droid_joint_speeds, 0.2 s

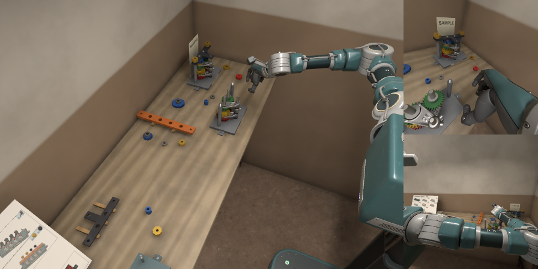R joints 37 81 -45 107 40 -69 104, 532 -455 129, 31 14 -94, 43 -90 1, 32, tips 16 14 110, 16 78 111, 6 44 74, -10 40 66, -22 39 60. Torso joints 750. Base. Camera 310 543 924, 27 -62 -74, -92 -40 0

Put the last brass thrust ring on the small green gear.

[0.06, -0.16, -0.13, -0.87, 0.19, 0.49, -0.83, 0.70, -0.001, 0.005, -0.001, -0.004, 0.008, 0.002, 0.000, 0.000, 0.000, 0.000, 0.000, 0.000, 0.000, 0.000, 0.000, 0.002, 0.000, 0.000, 0.00]
